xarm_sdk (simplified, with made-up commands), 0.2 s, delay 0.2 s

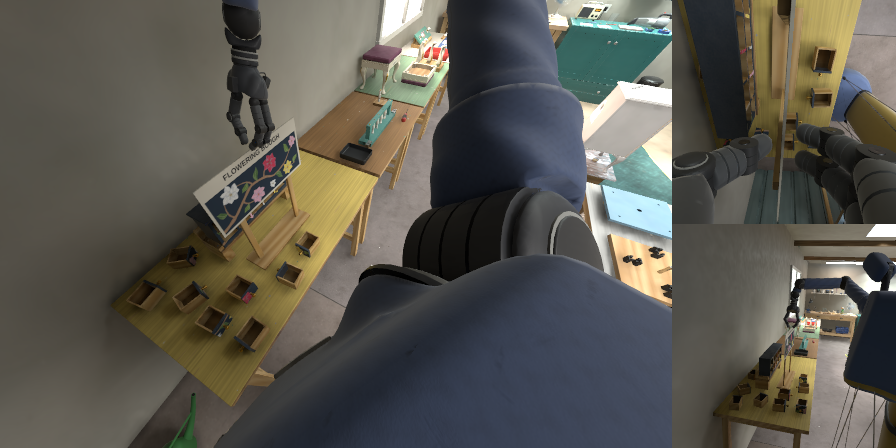R 695 -290 496, -8 31 -95, -96 -28 -1, 23, tips 0 -24 177, 15 22 178, -15 22 178. Base. Camera 109 -60 865, 43 -42 -80, -70 -71 0
arm.set_servo_cartesian([695.4, -289.5, 496.2, -179.6, 18.6, -73.7])
arm.set_gripper_position(130)
arm.move_thumb(0.0, -23.9, 176.7)
arm.move_index(15.2, 21.5, 177.6)
arm.move_middle(-15.2, 22.4, 178.3)
base.move(0.0, 0.0, 0.0)

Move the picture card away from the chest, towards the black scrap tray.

arm.set_servo_cartesian([696.2, -289.5, 464.0, -179.6, 18.6, -73.7])
arm.set_gripper_position(92)
arm.move_thumb(0.0, -20.5, 176.9)
arm.move_index(15.2, 19.5, 177.6)
arm.move_middle(-15.2, 18.4, 177.3)
base.move(-0.1, 0.1, 0.0)
